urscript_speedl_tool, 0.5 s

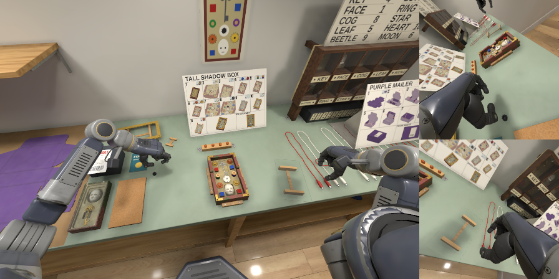R 391 477 299, 0 100 0, 3 0 100, 24, tips 15 19 124, 15 74 125, 7 43 74, -10 40 66, -21 39 59. L -203 541 365, 3 100 1, -96 4 -27, 14, tips 17 -26 107, 18 -67 108, 7 -43 74, -10 -40 66, -21 -39 59. Base. Camera 619, 0 74 68, 100 0 0

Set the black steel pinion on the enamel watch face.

speedl(in_tool([0.001, 0.000, 0.000, 0.00, 0.00, 0.00]), a=5) # right
rq_move(191) # right
set_thumb([0.000, 0.000, 0.000]) # right
set_index([0.000, 0.000, 0.000]) # right
set_middle([0.000, 0.000, 0.000]) # right
set_ring([0.000, 0.000, 0.000]) # right
set_little([0.000, 0.000, 0.000]) # right
speedl(in_tool([-0.021, 0.058, 0.096, 0.00, 0.00, -0.02]), a=5) # left
rq_move(219) # left
set_thumb([0.000, 0.000, 0.000]) # left
set_index([0.000, 0.000, 0.000]) # left
set_middle([0.000, 0.000, 0.000]) # left
set_ring([0.000, 0.000, 0.000]) # left
set_little([0.000, 0.000, 0.000]) # left
set_base([0.000, 0.000, 0.000])
